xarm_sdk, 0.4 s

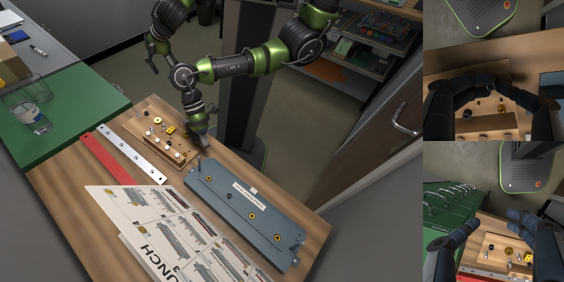R 147 -295 103, 0 0 -100, -5 100 0, 42, tips 0 -30 146, 12 29 147, -12 29 146. L 355 -75 21, -3 -4 -100, 61 79 -5, 3, tips 0 10 130, 12 -10 131, -12 -10 131. Base. Camera 733 97 604, -55 -17 -82, -33 95 2
right.set_servo_cartesian([147.1, -294.7, 102.8, -179.8, 0.0, -177.1])
right.set_gripper_position(284)
right.move_thumb(0.0, -30.2, 145.8)
right.move_index(11.5, 29.2, 146.8)
right.move_middle(-11.5, 29.1, 146.2)
left.set_servo_cartesian([354.7, -75.1, 21.3, -177.1, 0.1, 142.2])
left.set_gripper_position(23)
left.move_thumb(0.0, 10.4, 129.9)
left.move_index(11.5, -9.8, 131.0)
left.move_middle(-11.5, -10.3, 130.7)
base.move(0.0, 0.0, 0.0)

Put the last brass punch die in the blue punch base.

right.set_servo_cartesian([147.0, -294.6, 102.8, -179.7, 0.0, -177.1])
right.move_thumb(0.0, -30.1, 145.9)
right.move_index(11.5, 28.9, 146.8)
right.move_middle(-11.5, 29.3, 146.2)
left.set_servo_cartesian([355.3, -74.8, 21.0, -177.1, 0.1, 142.2])
left.set_gripper_position(37)
left.move_thumb(0.0, 12.0, 129.9)
left.move_index(11.5, -11.3, 131.0)
left.move_middle(-11.5, -12.3, 130.7)
base.move(0.0, 0.2, 0.0)
